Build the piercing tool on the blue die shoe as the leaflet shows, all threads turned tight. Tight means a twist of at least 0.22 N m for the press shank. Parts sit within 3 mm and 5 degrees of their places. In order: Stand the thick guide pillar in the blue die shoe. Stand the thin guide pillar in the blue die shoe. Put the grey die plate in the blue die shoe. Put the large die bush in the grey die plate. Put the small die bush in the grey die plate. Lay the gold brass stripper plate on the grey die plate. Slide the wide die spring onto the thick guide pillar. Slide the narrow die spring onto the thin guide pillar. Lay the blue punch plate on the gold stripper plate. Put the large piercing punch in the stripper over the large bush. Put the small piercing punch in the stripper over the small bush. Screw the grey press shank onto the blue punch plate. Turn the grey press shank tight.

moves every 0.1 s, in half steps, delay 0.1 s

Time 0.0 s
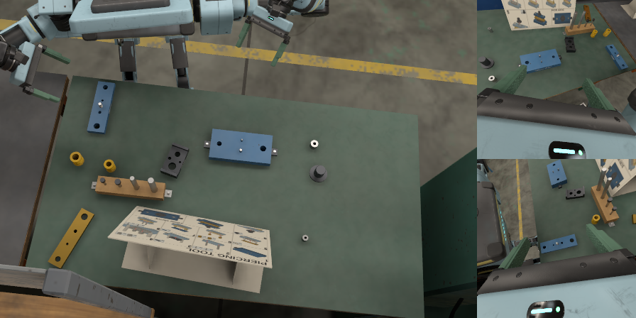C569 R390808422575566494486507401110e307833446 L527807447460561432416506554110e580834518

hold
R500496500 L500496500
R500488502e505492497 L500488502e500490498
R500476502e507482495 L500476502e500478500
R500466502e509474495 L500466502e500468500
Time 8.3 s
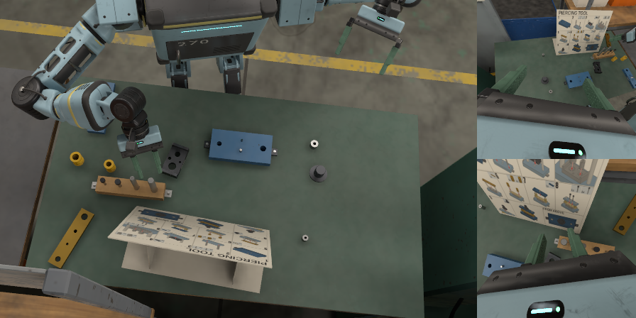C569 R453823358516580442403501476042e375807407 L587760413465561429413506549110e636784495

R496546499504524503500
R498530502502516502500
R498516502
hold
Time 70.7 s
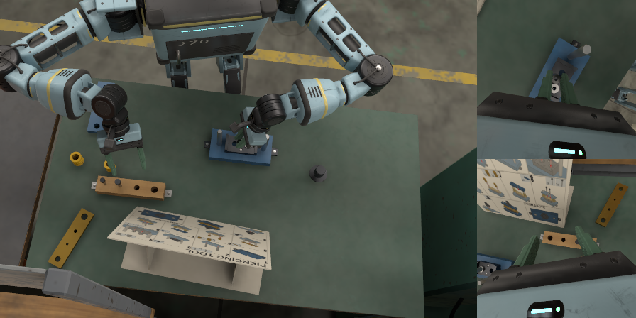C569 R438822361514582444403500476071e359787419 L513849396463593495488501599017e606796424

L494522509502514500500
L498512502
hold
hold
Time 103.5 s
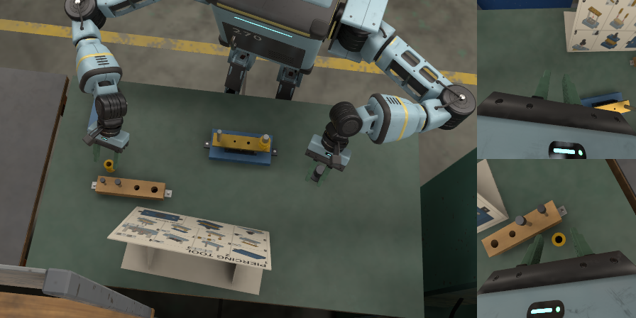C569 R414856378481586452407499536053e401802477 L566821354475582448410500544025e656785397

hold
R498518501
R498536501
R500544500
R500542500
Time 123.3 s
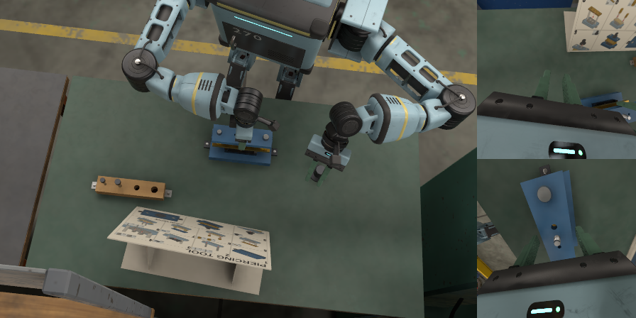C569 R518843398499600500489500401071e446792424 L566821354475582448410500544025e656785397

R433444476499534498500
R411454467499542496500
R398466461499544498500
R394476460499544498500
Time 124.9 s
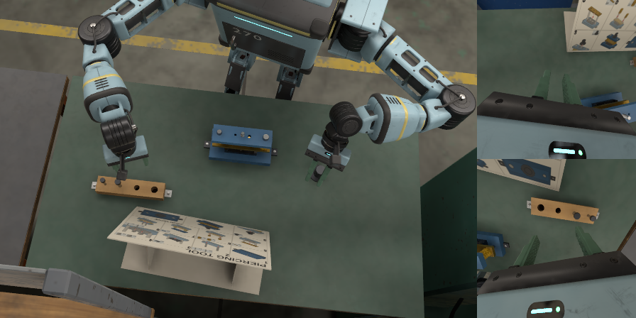C569 R433834366501600495402500480071e418788444 L566821354475582448410500544025e656785397

R457540482498524501500
R479532491498516501500
R492522496499510503500
R499512498
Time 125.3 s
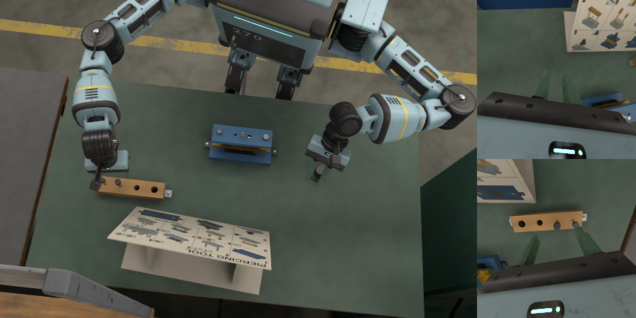C569 R424842363500600494400499496071e419791443 L566821354475582448410500544025e656785397

hold
R500500500
hold
R500500500500500500469
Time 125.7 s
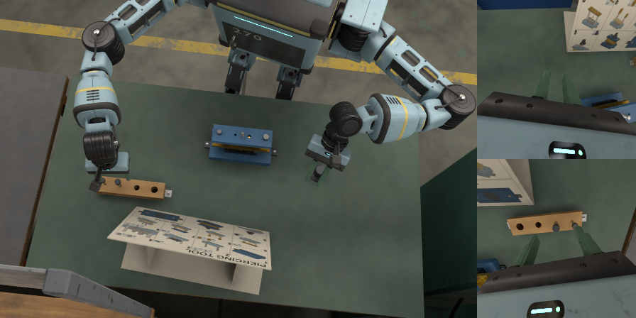C569 R424843363499600494400499497071e419791443 L566821354475582448410500544025e656785397

hold
hold
hold
hold
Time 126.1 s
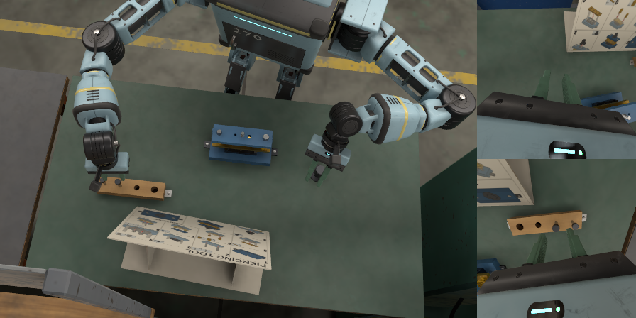C569 R424843362499600494400499497040e419791443 L566821354475582448410500544025e656785397

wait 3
R502516499499500498500
R502534499
R502542499
R502540499
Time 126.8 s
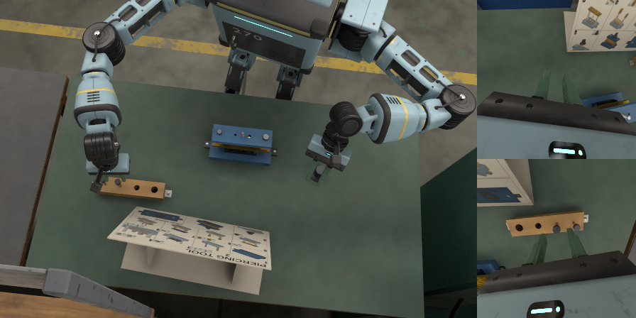C569 R424848362500600493400500497040e420794443 L566821354475582448410500544025e656785397

R500532500
R500524500
R500512500
R500504500
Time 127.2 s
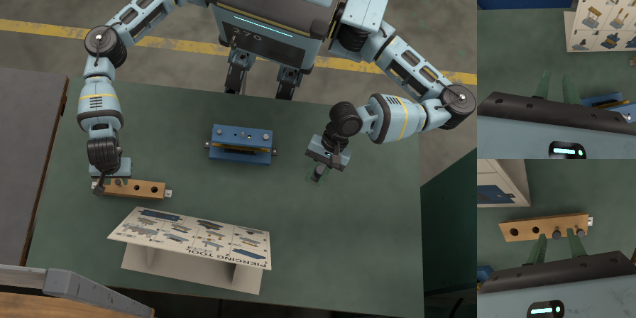C569 R425854362500600494400500497040e420797443 L566821354475582448410500544025e656785397

hold
hold
R500500500500500500460
hold
hold
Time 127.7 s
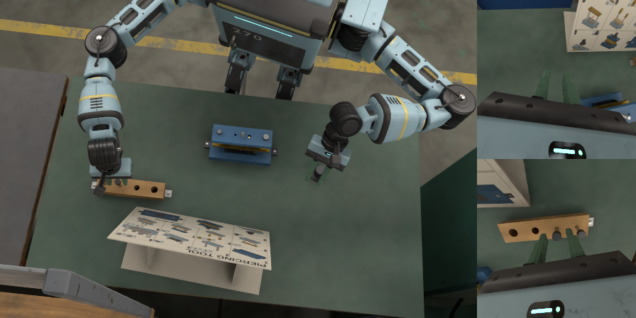C569 R425854362500600493400499497022e420797443 L566821354475582448410500544025e656785397

hold
hold
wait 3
R500478500
R500454500
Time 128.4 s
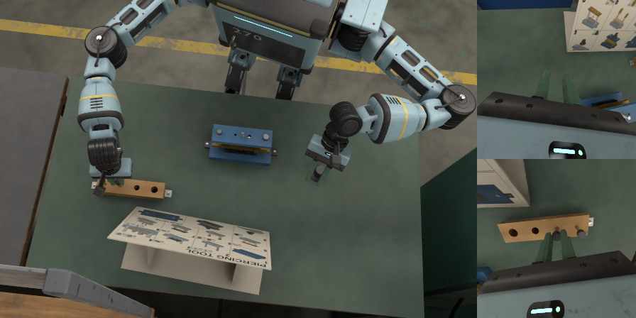C569 R425854362500600494400499497017e420796443 L566821354475582448410500544025e656785397

R504438500500494500500
R517436505500488500500
R546432515500478500500
R576432525502468499500
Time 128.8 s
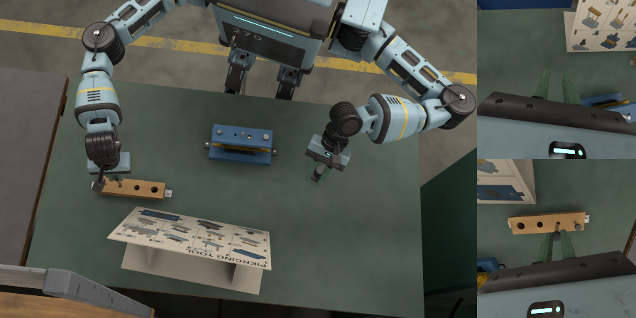C569 R427840363500600493400499491017e418790444 L566821354475582448410500544025e656785397

R592440530502462499500
R601450531500460500500
R604460534500460500500e504480494
R607462535502462499500
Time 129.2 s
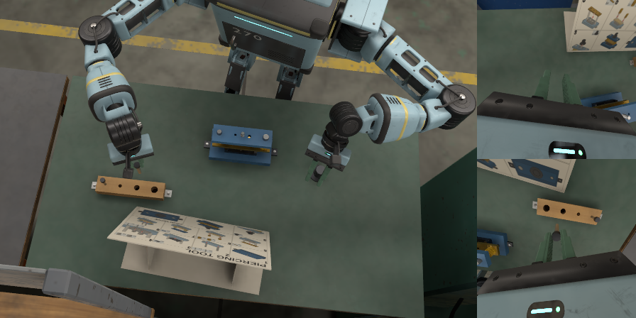C569 R448828370501600493407499463017e418785444 L566821354475582448410500544025e656785397

R607466535502462499500
R609470536501462497500
R609476536501462497500
R609478536502460499500
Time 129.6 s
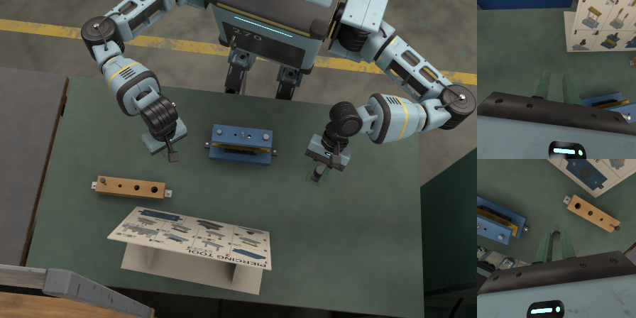C569 R471821377504600495421500438017e423783439 L566821354475582448410500544025e656785397

R609480536500460500500
R611484536500462500500
R611490536502462499500
R609496536502462499500
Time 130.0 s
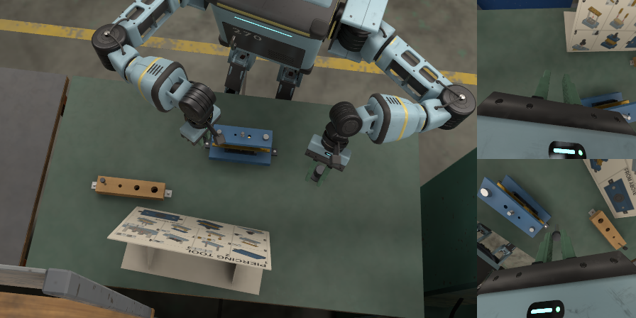C569 R495817385505600496443500418017e434781430 L566821354475582448410500543025e656785397

R607504535499464498500
R600514533499466498500
R576524527500470500500
R551530517500478500500
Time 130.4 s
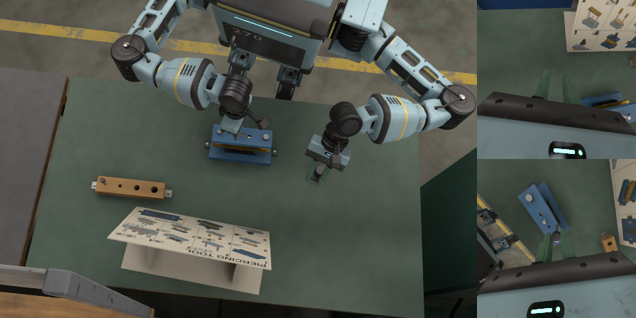C569 R518819393506600498468500405017e447782424 L567821354475582448410500543025e656785397

R526528507500486500500
R510522503500492500500
hold
R500502500
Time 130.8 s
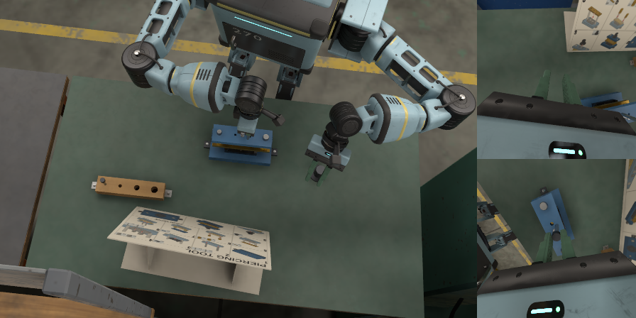C569 R523825394506600499477500403017e449784423 L566821354475582448410500544025e656785397

hold
hold
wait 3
R502502510499500496500
R505504519500500494500
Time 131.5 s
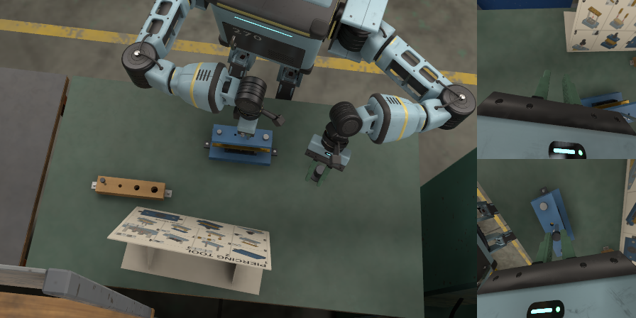C569 R523825395507600498477500403017e448785423 L567821354475582448410500544025e656785397

R504506518
R503508509499500498500
R503506503499500498500
hold
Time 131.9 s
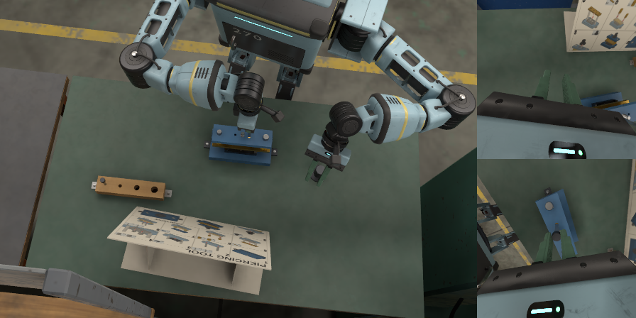C569 R524826398509600498477500403017e447786423 L566821354475582448410500544025e656785397

hold
hold
R500504500
R500506500
R500508500
